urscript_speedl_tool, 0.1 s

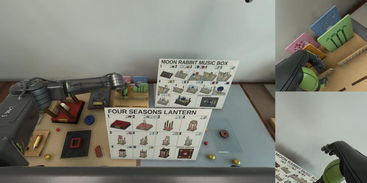R 290 112 434, 0 100 -1, 0 1 100, 96, tips 15 -12 123, 21 106 124, 4 106 125, -13 107 122, -28 104 102. L -81 629 402, -1 98 -21, -3 -21 -98, 18, tips 15 -30 124, 24 -64 125, 7 -63 125, -10 -41 66, -21 -39 60. Base. Head 0 55. Camera 683, 0 82 57, 100 0 0

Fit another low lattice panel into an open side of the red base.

speedl(in_tool([0.000, 0.000, 0.000, 0.00, 0.00, 0.00]), a=5) # right
rq_move(0) # right
set_thumb([0.000, 0.000, 0.000]) # right
set_index([0.000, 0.000, 0.000]) # right
set_middle([0.000, 0.000, 0.000]) # right
set_ring([0.000, 0.000, 0.000]) # right
set_little([0.000, 0.000, 0.000]) # right
speedl(in_tool([0.004, 0.000, 0.011, 0.00, 0.00, 0.00]), a=5) # left
rq_move(206) # left
set_thumb([0.000, 0.000, 0.000]) # left
set_index([0.000, 0.000, 0.000]) # left
set_middle([0.000, 0.000, 0.000]) # left
set_ring([0.000, 0.000, 0.000]) # left
set_little([0.000, 0.000, 0.000]) # left
set_base([0.000, 0.000, 0.00])
set_head([0.00, 0.00])
